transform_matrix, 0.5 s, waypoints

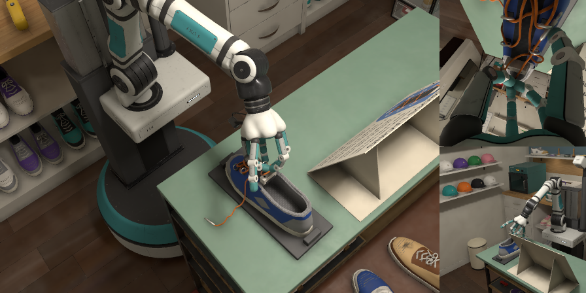R 661 11 157, 57 -28 -77, 67 70 24, 0, tips 0 -6 135, 89 -29 145, 4 4 136, -7 5 134, -89 -29 145. Base. Camera 1087 -420 1114, -48 33 -81, 66 75 -8
matrix: -0.477 0.672 0.567 0.661 0.655 0.702 -0.280 0.011 -0.586 0.238 -0.775 0.157; gripper: 0.000; thumb: 0.000 -0.006 0.135; index: 0.089 -0.029 0.145; middle: 0.004 0.004 0.136; ring: -0.007 0.005 0.134; little: -0.089 -0.029 0.145
base: 0.000 0.000 0.000

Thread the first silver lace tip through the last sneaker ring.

matrix: -0.472 0.678 0.564 0.657 0.659 0.696 -0.286 0.011 -0.586 0.237 -0.775 0.154; thumb: 0.000 0.005 0.125; middle: -0.004 -0.005 0.128; ring: 0.001 -0.001 0.127
